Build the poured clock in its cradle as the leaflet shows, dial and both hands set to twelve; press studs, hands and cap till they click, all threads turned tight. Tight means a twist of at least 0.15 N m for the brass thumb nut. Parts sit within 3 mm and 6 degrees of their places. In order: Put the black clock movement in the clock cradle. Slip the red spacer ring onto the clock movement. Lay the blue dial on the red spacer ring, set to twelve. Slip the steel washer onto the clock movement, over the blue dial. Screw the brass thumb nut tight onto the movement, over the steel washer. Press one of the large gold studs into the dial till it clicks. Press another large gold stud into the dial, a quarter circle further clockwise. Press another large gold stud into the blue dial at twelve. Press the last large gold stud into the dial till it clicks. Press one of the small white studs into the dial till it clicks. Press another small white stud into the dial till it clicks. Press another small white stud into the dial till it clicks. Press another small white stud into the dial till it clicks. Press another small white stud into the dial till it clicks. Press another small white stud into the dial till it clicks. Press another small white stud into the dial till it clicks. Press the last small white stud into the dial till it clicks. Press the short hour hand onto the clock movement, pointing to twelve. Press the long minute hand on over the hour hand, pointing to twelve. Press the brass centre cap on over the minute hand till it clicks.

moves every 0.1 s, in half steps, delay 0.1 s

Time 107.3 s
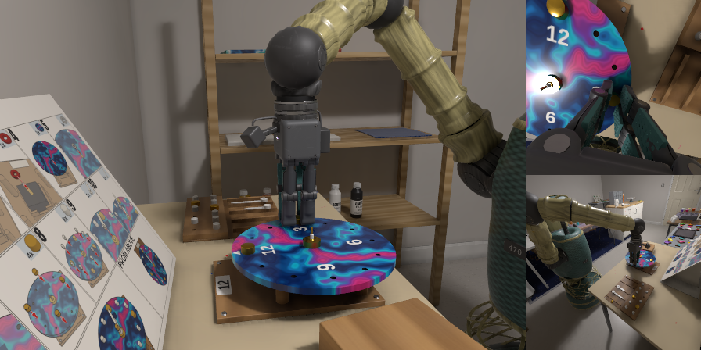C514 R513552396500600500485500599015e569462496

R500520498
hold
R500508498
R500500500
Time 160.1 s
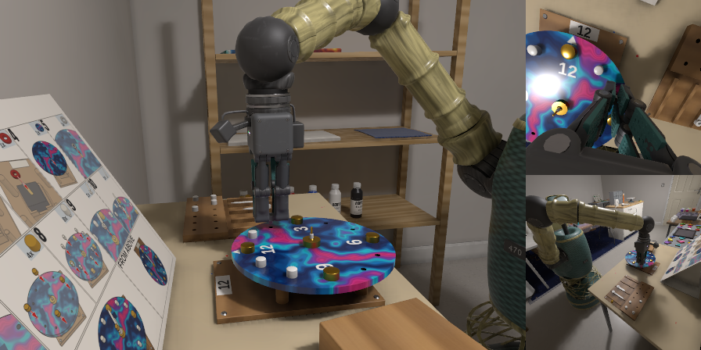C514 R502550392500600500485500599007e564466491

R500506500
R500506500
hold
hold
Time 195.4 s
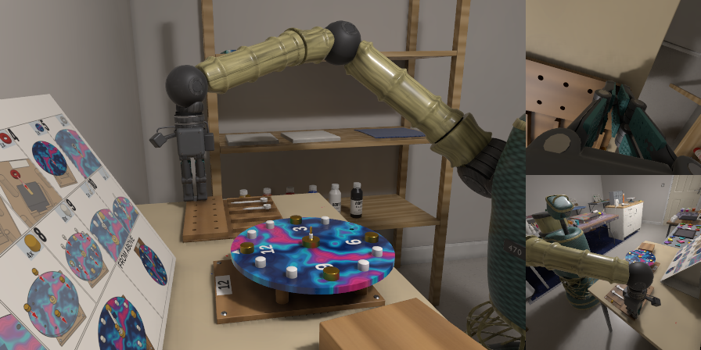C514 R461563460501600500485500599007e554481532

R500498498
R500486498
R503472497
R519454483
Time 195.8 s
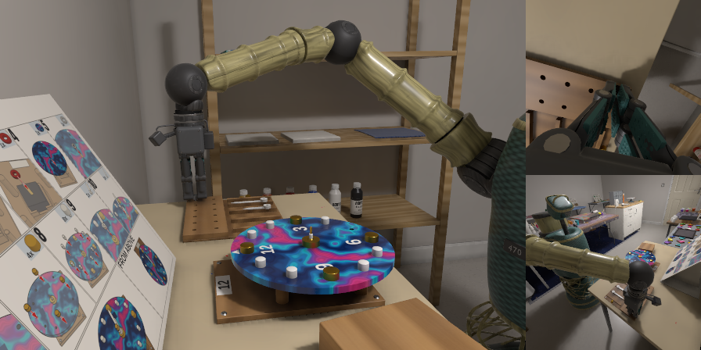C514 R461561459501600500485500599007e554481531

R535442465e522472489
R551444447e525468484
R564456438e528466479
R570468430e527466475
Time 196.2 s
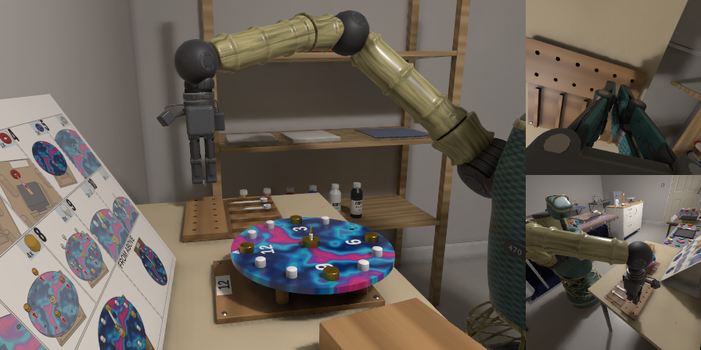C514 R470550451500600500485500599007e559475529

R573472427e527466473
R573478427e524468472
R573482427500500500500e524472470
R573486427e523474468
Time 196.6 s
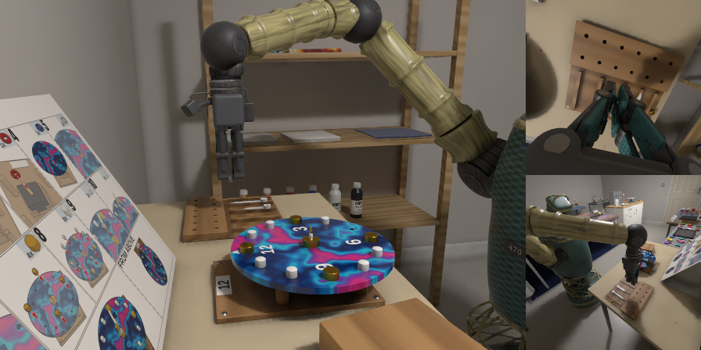C514 R486544435500600500485500599007e565468523

R575490427e522474464
R575492425e522476462
R573494425e521478460
R573496427e521480460
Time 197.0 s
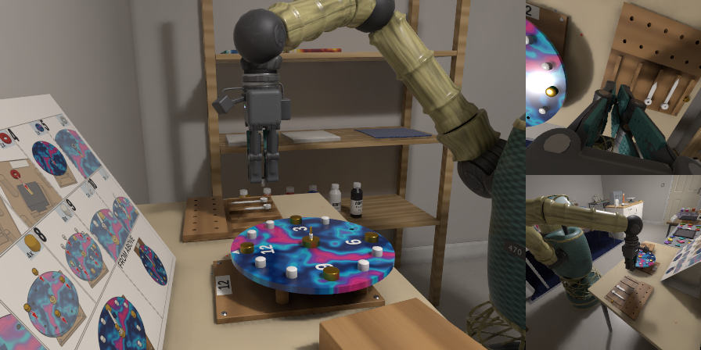C514 R502542419500600500485500599007e570462516

R573500427e521480458
R575504427e520482454
R573504427e520484454
R572510430e518488453
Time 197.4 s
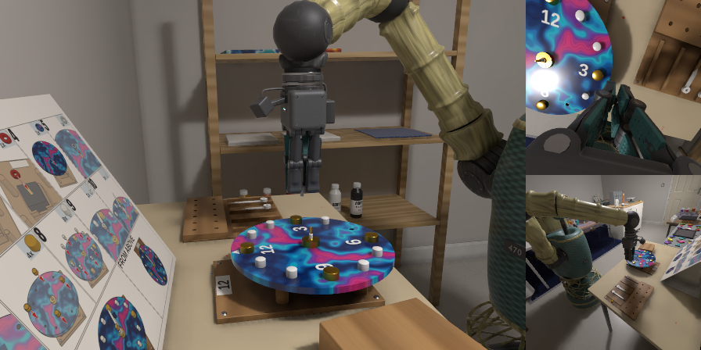C514 R518543403500600500485500599007e575457506

R567516433e514490454
R553520446e509494461
R540522462e505496470
R524522478e500500482
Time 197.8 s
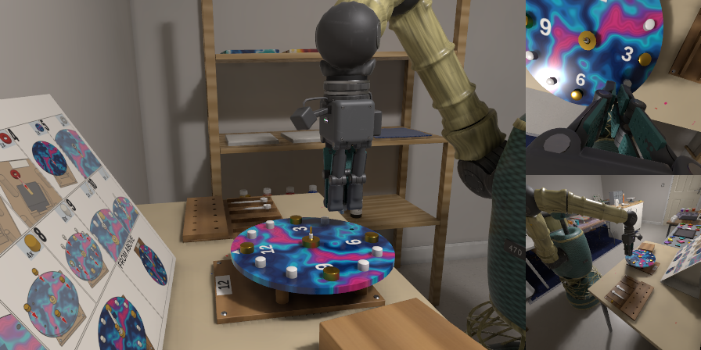C514 R531546390500600500485500599007e579455496

R510518489e498502492
R503510497e498502499
Re498502500
hold
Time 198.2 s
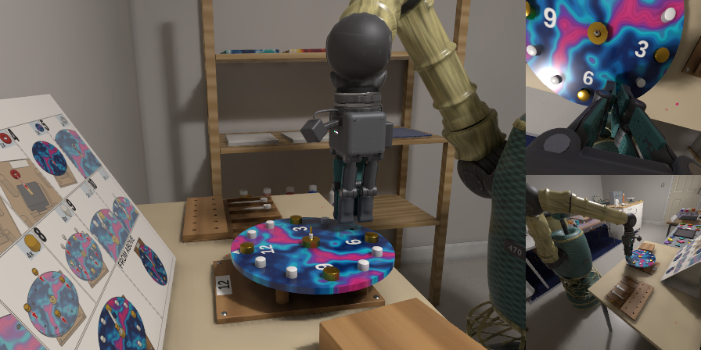C514 R533549388500600500485500599007e579455493

hold
R498502500
R498506500
R498508500
R500508500
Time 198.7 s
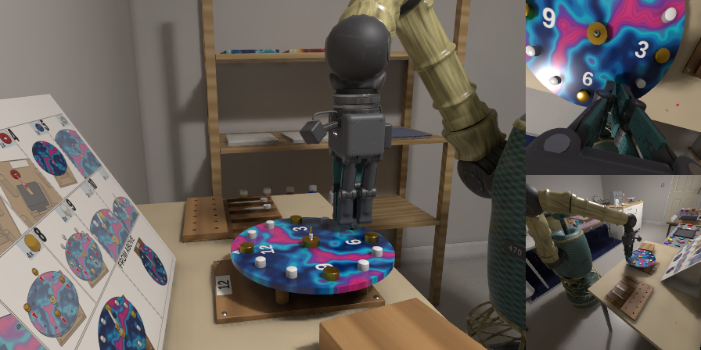C514 R533550388500600500485500599007e578455493

R500506502
R500506502
hold
hold
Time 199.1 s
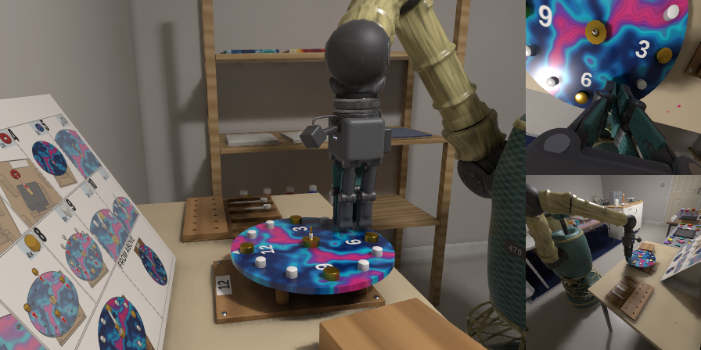C514 R533551388500600500485500599007e578455493

hold
R498502499
R495504497
R495508497
R497510497
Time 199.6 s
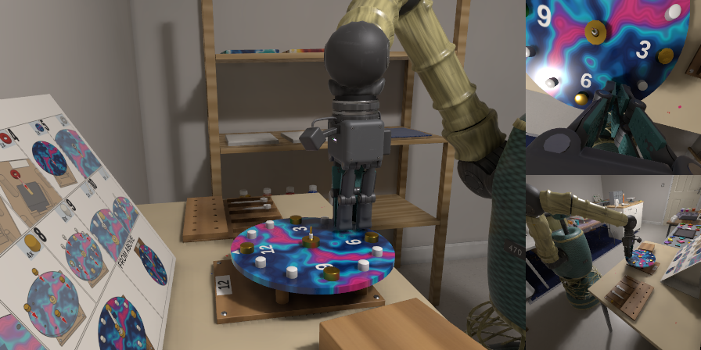C514 R533552388501600500485500599007e578456492

R497516497
R497522497
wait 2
R496512499
R498502500
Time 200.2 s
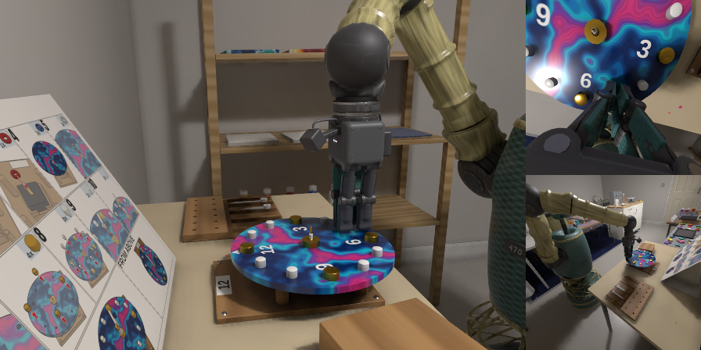C514 R533552388501600500485500599007e578456492

R498496500
R498492500e499500504
Re499500504
hold
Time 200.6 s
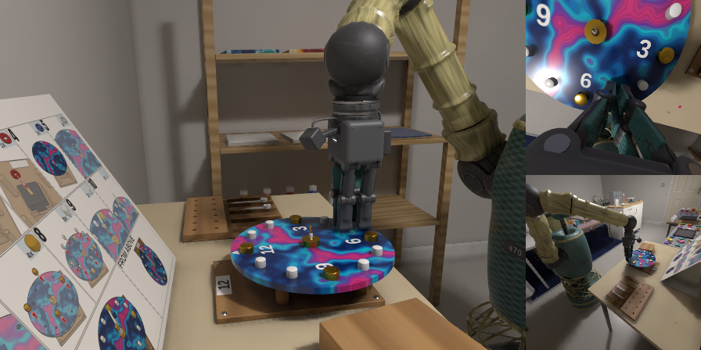C514 R533552388501600500485500599007e578456492

hold
R500502500
R500508500500500502510
hold
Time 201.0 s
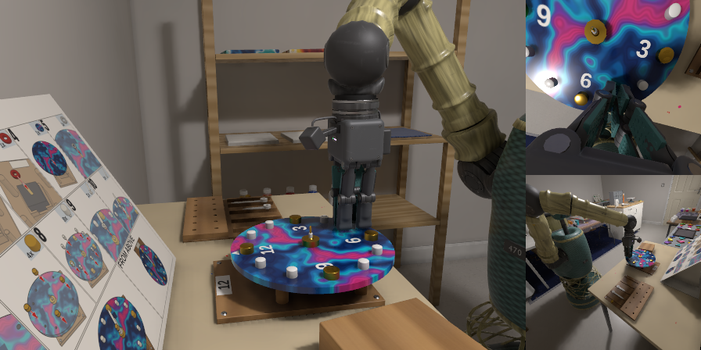C514 R533552388501600500485500599007e578456493

hold
hold
hold
hold
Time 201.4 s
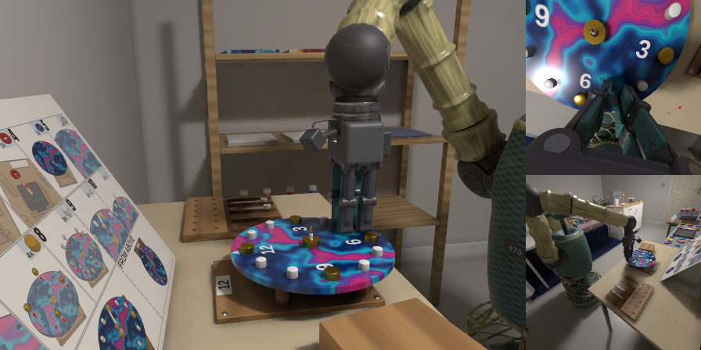C514 R533553388500600500485500599017e578456492

R502498500
R500488500
R497476503
R487468524500502500500
R475466549500502500513e499498548
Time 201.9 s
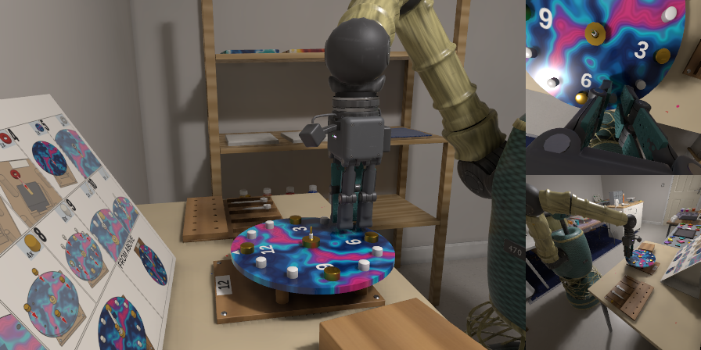C514 R532550389500600500485500599017e579455493

R461474571500502500500e493502565
R454488583500502500500e493506567
R453500587500502500500e494508569
R452504591500502500500e493510567
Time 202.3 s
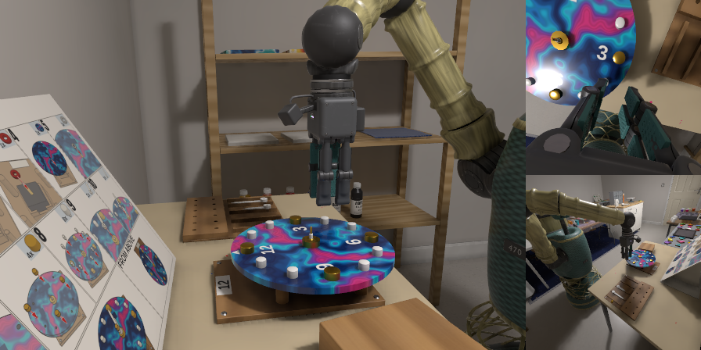C514 R525545402500600500486500599030e578455505

R451508589502502500500e492512563
R453514587502502500500e491516560
R451520588502502500500e491518560
R453522587500502500500e493518557
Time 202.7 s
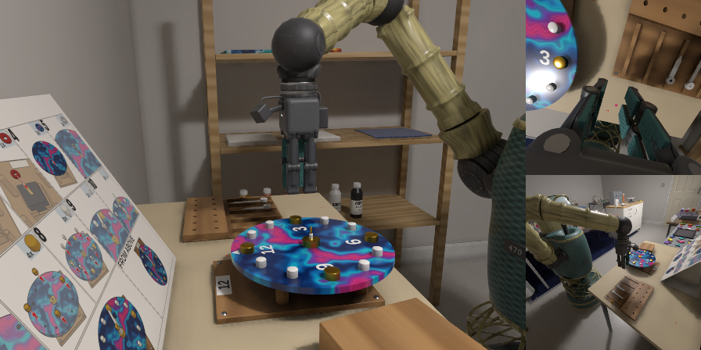C514 R514547422500600500488500599030e576458520

R455528580500502502500e492520553
R461532571e490520545
R470534556502502500500e489518533
R479534540502504500500
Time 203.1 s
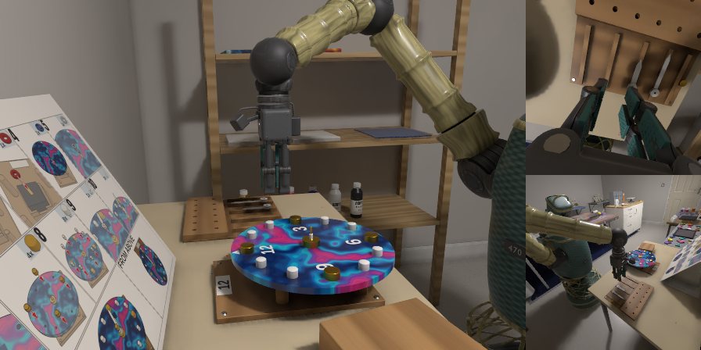C514 R504553440500600499489501599030e574463532

R489528521
R496520509
hold
R500502500
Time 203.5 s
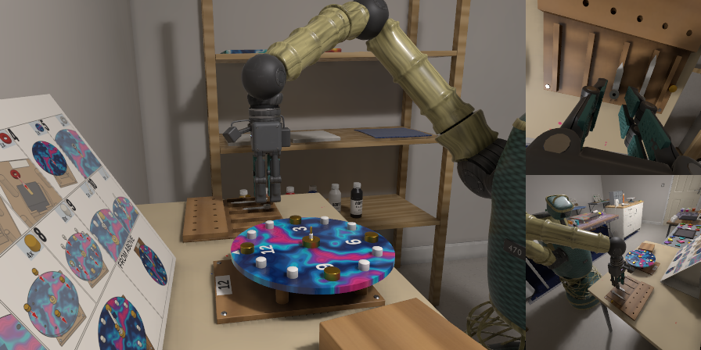C514 R501559446500600500491500600030e572465535

hold
hold
R500508500500496500494
R500516500500492500500
R500518500500494500500
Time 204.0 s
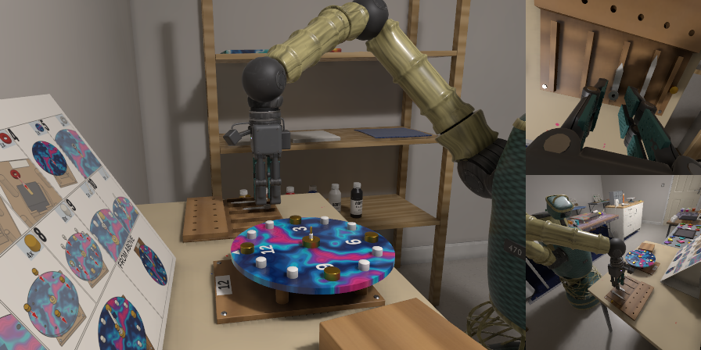C514 R501561446500600500489500599024e572465535

R500514500500496500500
R502510500
R500506500
R500502500
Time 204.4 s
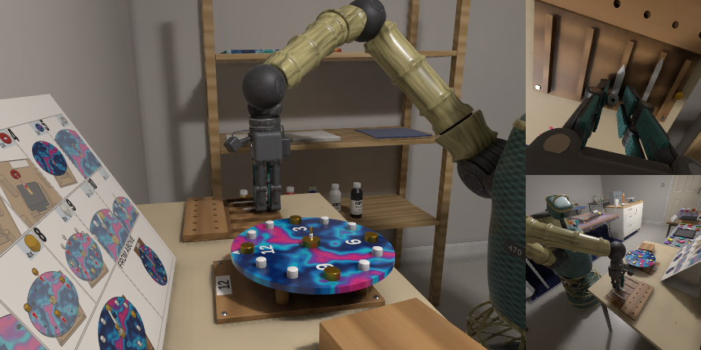C514 R501564446500600500486500599024e571466535

R500500500500500500485
hold
hold
hold
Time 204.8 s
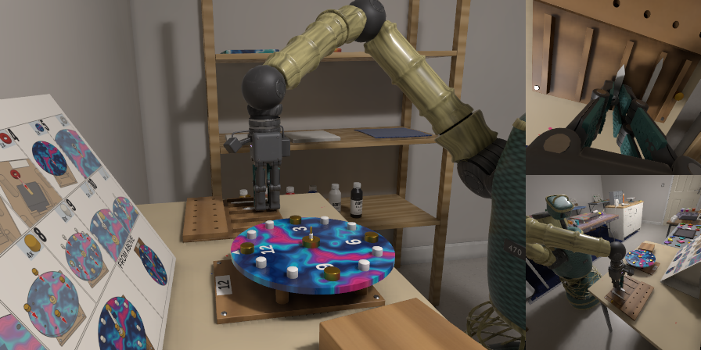C514 R501564446500600500486500599012e571466535

R501496498
R501486498500500500497
R503472493500500500505e507496503
R507456468e507490484
R511446440e505482460
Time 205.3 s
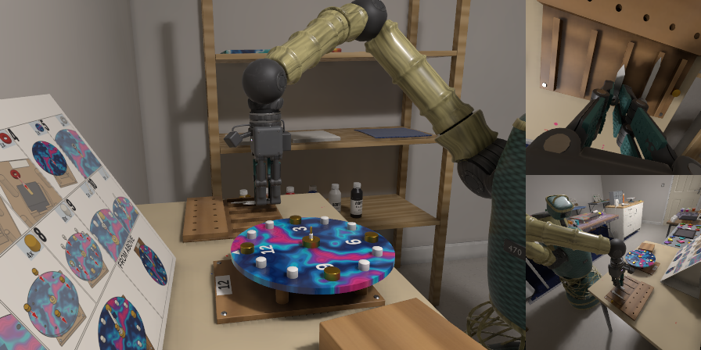C514 R502560445500600500486500599012e571466535

R517448416e502478440
R521454405e502480430
R519462399e499486426
R521466396e499490424
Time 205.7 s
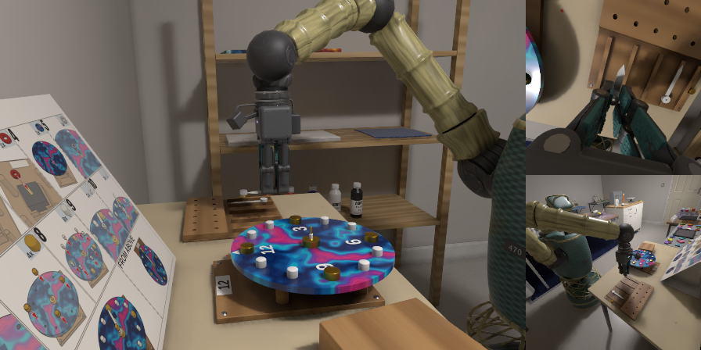C514 R505549426500600501486499599012e572461523

R521470396e498490422
R523474396e500492420
R521478395e499498418
R521482395499498502500e499502418
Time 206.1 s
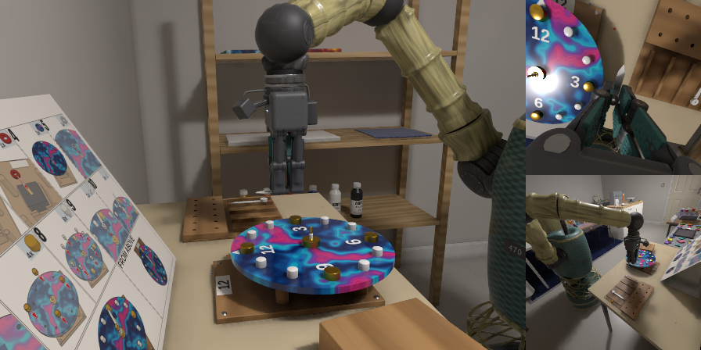C514 R510542404501600501486499599011e572459505

R521488396e498504420
R522494402498500500500e498508420
R517506416e496512431
R512516436
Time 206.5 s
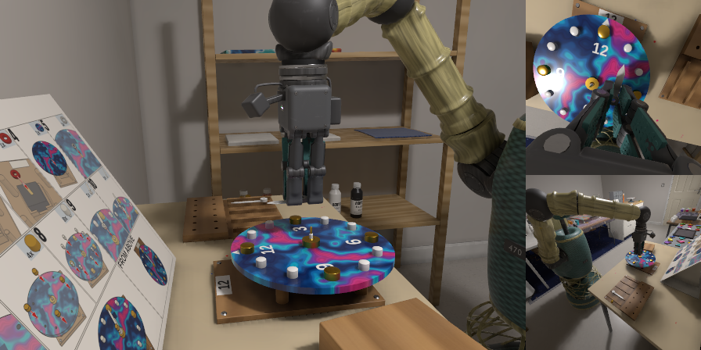C514 R515540382500600500485500599011e572460487

R508518463
R505518485
R501510498
R500504500
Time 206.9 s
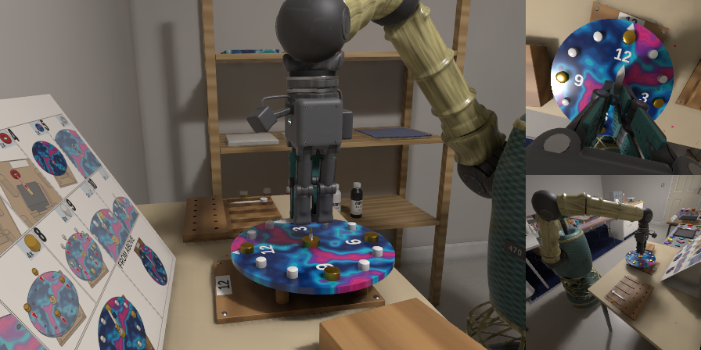C514 R516544375500600500485500599011e571462479

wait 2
R500502500
R500506500500502500500
R500512500
R500516500500502500500
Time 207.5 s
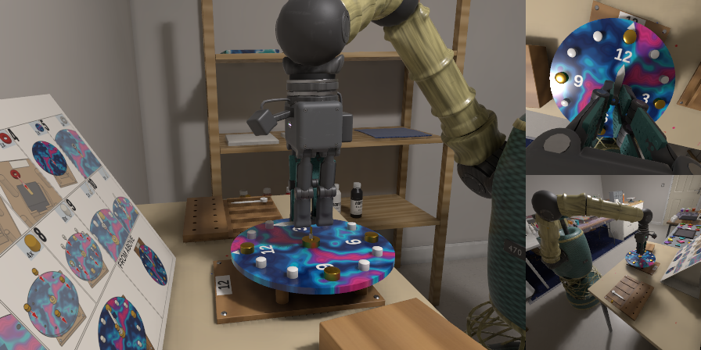C514 R516545375500600500486500599011e571462479

R500516500
R502514500
R502510500
R500508500
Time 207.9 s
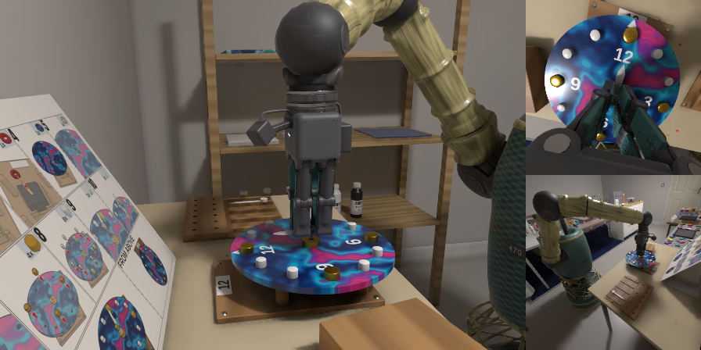C514 R516548375500600500487500599011e570463478

R500504500
hold
hold
R500506500500500500490
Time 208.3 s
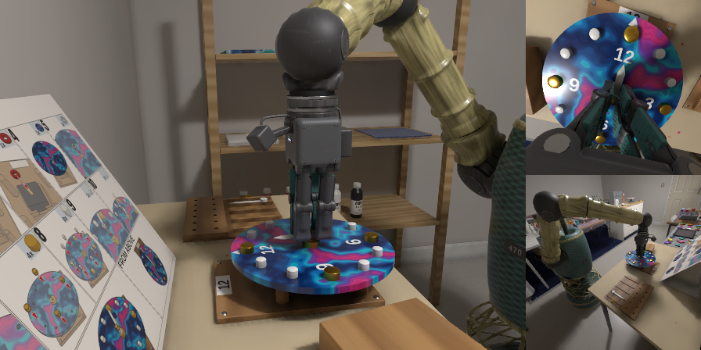C514 R516549375500600500487500599011e570463478

R500512500
R500516500
R500518500
R500518500e492506500
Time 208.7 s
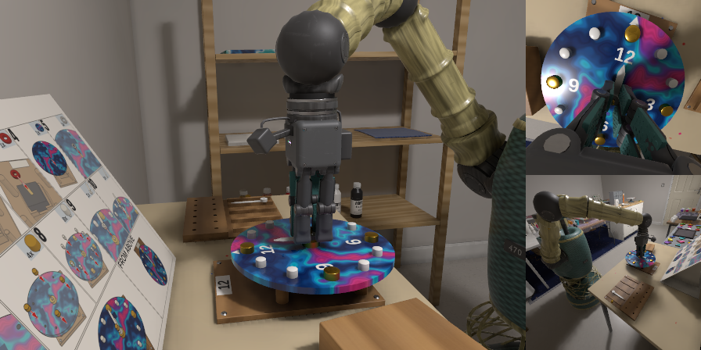C514 R516550375500600499487501599011e570463478

Re492508500
R500510500
R500502500
R500494500
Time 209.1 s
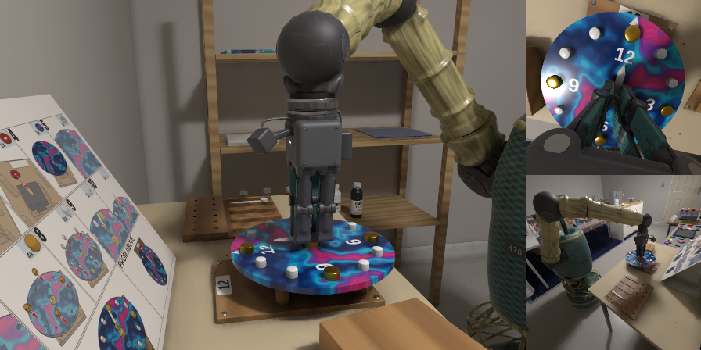C514 R516550375500600499487501599011e569464478

R500490500
hold
hold
hold
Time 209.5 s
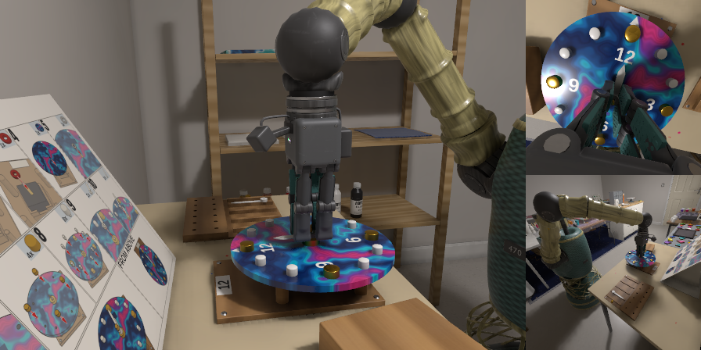C514 R516549375500600500487500599011e570463478

R500502500
R500506500500500500511
R500506500
hold
